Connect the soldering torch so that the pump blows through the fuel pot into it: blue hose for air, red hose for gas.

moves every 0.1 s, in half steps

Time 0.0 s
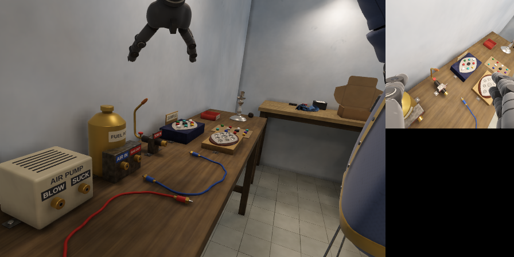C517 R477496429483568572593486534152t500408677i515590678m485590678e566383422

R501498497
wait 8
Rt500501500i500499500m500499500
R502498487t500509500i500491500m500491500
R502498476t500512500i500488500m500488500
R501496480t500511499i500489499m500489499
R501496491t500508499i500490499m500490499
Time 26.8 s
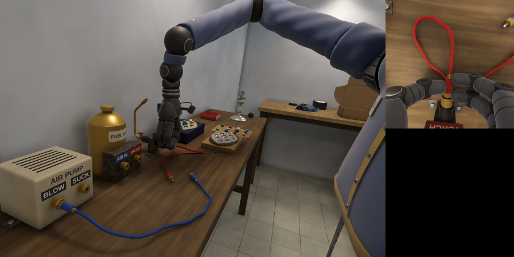C517 R485573443506600497468499405006t500484658i515512659m485513660e557439506

hold
R481496507t500523483
hold
hold
R488496502e498492494
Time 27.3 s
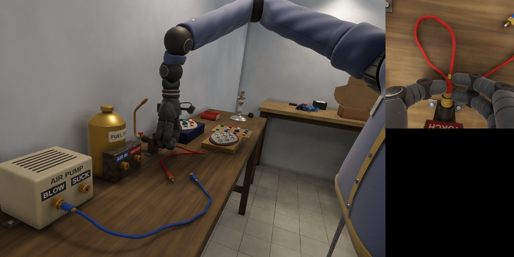C517 R485573443505600498469499405006t500484658i515513660m485513660e556439506

R496496499e499494496
R499496498
R502496499
R502496499
R501496497t500524484i500478487m500479488
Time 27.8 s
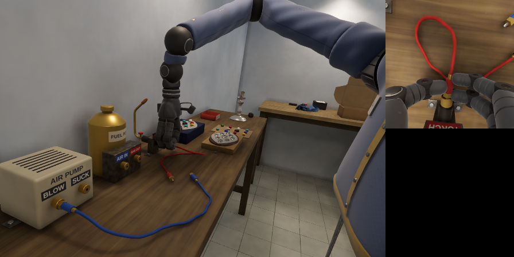C517 R485573443505600497468499405005t500485657i515513660m485512660e557438506

hold
hold
hold
Rt500521486i500480489m500481489
R499498498t500510493i500491494m500492494
Rt500496500i500504499m500505499
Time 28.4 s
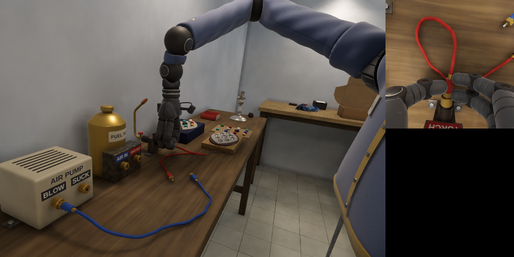C517 R485573443505600497468499405006t500485658i515513660m485513660e557438506

R501494497t500497501i500504500m500505500
R506474494500496500500t500489502i500512500m500512500
R514454485501492504500t500489502i500511500m500511501
R517450477505480513500t500493500i500507500m500507500
R515460471509468524500t500499499i500502500m500502500
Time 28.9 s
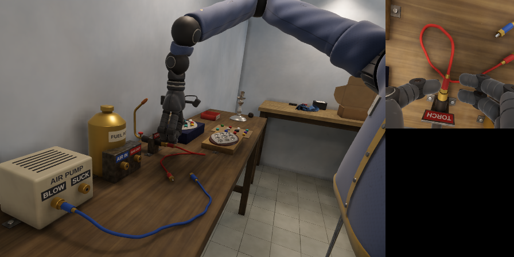C517 R488565440499600500478500402029t500473659i515525660m485525660e561433506

R514474467512460534500e534474507
R512480464514458540500t500501500e532480508
R512486462517454541500e521488505
R510488462520452539500
R507494461523450534500
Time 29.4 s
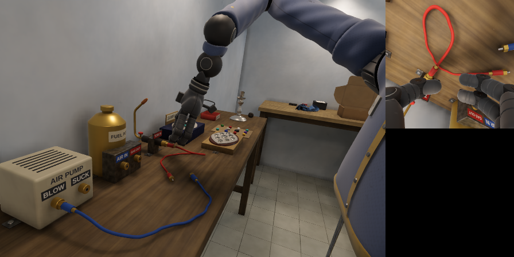C517 R489561431463593508517515403028t500474658i515525660m485525660e566427506

R507496459525450527500
R506498457525446517500e480502486
R504498458528444507500e477498483
R502498459528442501500e479498484
R502498459527442497500e483500487
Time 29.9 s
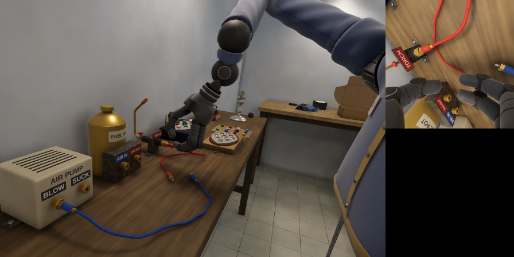C517 R490561421451587507559539429028t500474659i515525660m485525660e559426501

R503498461527442497500e485502486
R502498459528442494500e482500485
R502500459526444491500e479502484
R500502460524444483500e481498483
R499506462518446474500e483496483
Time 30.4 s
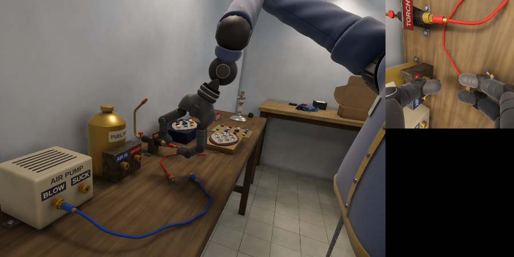C517 R490562411457590503588542479028t500474659i515525660m485525660e553424494

R497508463516450467500
R499514467512452462500
R497520469509452459500
R496526476507454459500
R496532482504456464500e452518460
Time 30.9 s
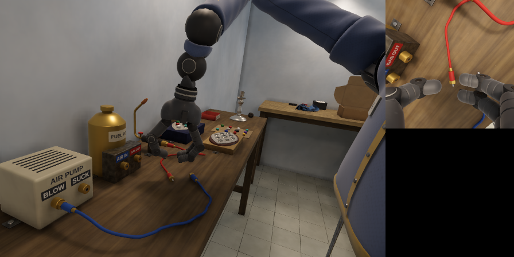C517 R490568403490600500597509523028t500474659i515525660m485525660e543425485

R498536488501464474500
R502532493501474485500
R504520499
R502506499500496500500
hold
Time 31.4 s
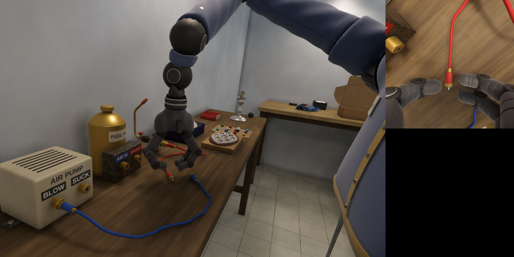C517 R490574402500600499592500538028t500474659i515525660m485525660e537428481

hold
hold
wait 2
R499498496
hold
hold
